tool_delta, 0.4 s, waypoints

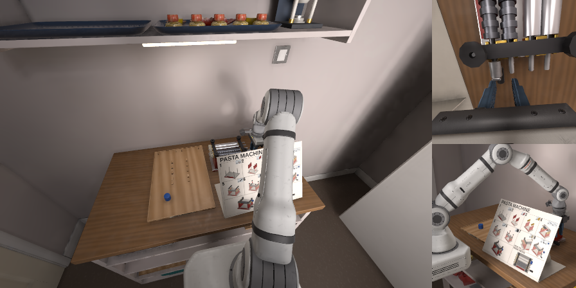R 223 657 677, -3 100 0, -19 -1 98, 29. Base. Camera 1608, 0 67 74, 100 0 0

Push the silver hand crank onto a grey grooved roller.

R510510477500500500500 B500500500
